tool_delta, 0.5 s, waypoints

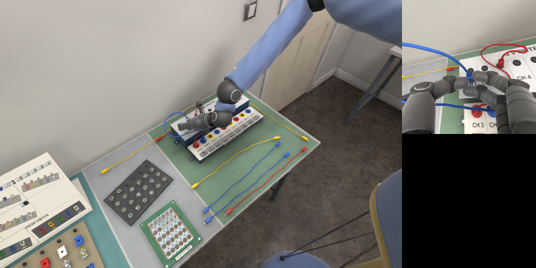R -92 792 673, -54 70 47, 81 30 50, 0, tips 0 -12 159, 15 15 162, -15 -1 156. Base. Camera 921, -3 79 62, 100 4 0

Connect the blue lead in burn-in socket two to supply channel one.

R515493526t500520485i500473483m500492495 B500500500
